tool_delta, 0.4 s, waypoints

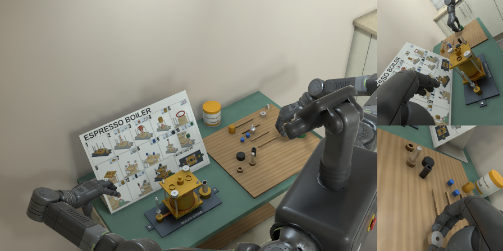R 319 1229 1322, 0 100 0, -100 0 1, 18, tips 15 30 125, 24 63 125, 7 62 126, -10 40 59, -21 40 53. L -317 1072 857, 19 96 21, -61 28 -74, 96, tips 15 12 123, 21 -106 124, 4 -106 125, -13 -107 122, -28 -104 102. Base. Camera 1281, -4 66 75, 100 6 0

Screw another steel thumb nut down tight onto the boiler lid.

R505508491500500500485t500509498i499497499m500494498r499502497l500501499 L500500500 B500500500
